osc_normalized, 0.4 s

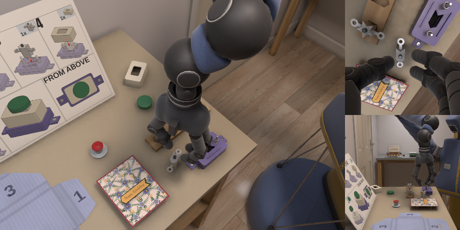R 699 112 91, -1 0 -100, -91 42 1, 25, tips 0 -25 176, 15 23 178, -15 23 178. Base. Camera 745 438 665, -5 -59 -81, -100 0 6

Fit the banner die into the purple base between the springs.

[0.011, 0.001, -0.076, -0.003, -0.007, -0.017, 0.66, 0.000, 0.000, 0.000, 0.000, 0.000, 0.000, 0.000, 0.000, 0.000, 0.000, 0.000, 0.000]
